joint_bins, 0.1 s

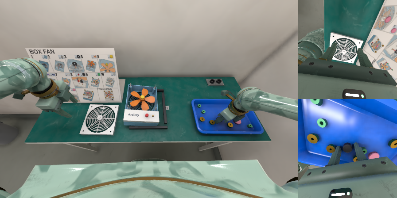R joints 53 78 -77 115 88 -77 34, 356 -392 19, 0 0 -100, 49 -87 0, 42. L joints 50 74 -50 126 112 -111 -8, 377 341 141, -1 -1 -100, 100 -2 -1, 65. Torso joints 293. Base. Camera 153 -2 564, 53 -1 -85, -2 -100 0

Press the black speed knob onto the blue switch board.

128 128 128 128 128 128 128 96 128 128 128 128 128 128 128 151 128 128 128 128
